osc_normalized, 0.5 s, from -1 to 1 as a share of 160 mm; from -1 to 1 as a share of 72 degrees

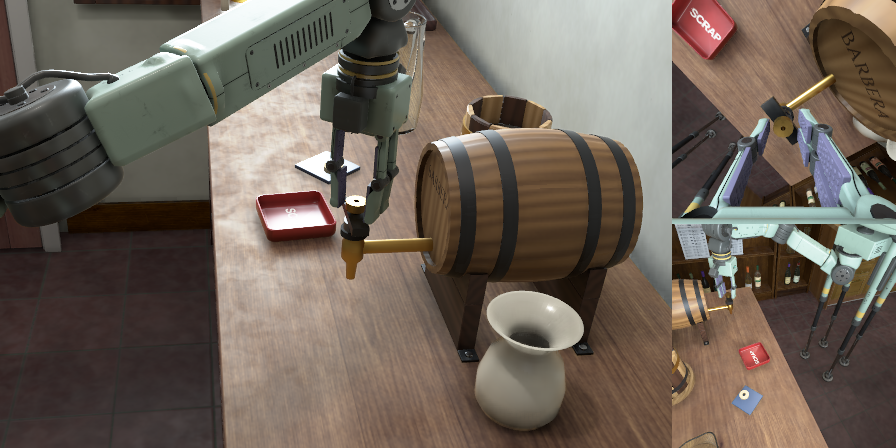R 787 -150 173, 0 0 -100, 61 -79 0, 36. Camera 387 -866 637, 39 76 -52, 90 -43 6

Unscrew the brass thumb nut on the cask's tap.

[-0.001, -0.001, -0.002, 0.000, 0.001, -0.825, 0.40]
